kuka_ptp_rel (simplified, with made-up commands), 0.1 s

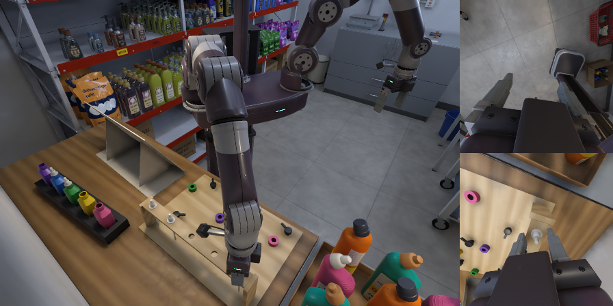R joints 7 56 21 64 0 39 -68, 547 -252 140, 0 0 -100, 87 -50 0, 44. L joints 60 16 23 105 0 36 -60, 239 500 295, 0 0 -100, 0 -100 0, 94. Torso joints 898. Base. Camera 812 -385 762, -72 29 -64, 37 93 1

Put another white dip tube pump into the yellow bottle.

R: PTP_REL {A1 -0.02, A2 0.03, A3 -0.06, A4 -0.04, A5 -0.06, A6 0.12, A7 0.08}
R: GRIP(4.1)
